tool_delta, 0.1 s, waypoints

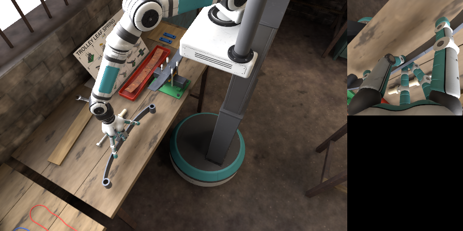R -251 1011 510, 20 97 -11, -87 23 44, 0, tips 0 -10 146, 94 -31 144, 5 5 146, -5 5 149, -99 -32 141. Base. Camera 1923, 0 85 53, 100 0 0

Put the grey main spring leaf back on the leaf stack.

R500500496501500500524t500528478i501500500m484481480r519475476l499500499 B500499500
